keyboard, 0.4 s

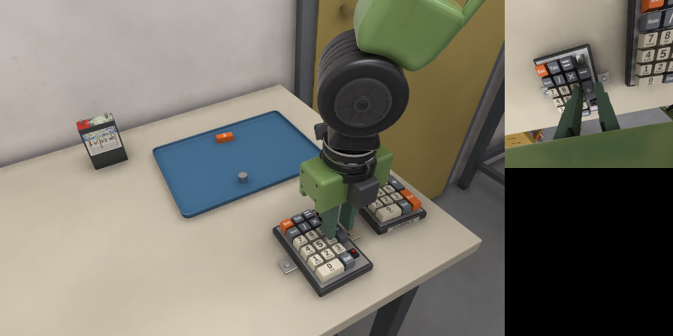R 104 422 346, 0 100 0, 89 0 46, 22. Base. Camera 452, -3 65 76, 100 5 0

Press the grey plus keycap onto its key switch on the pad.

> r3 x21
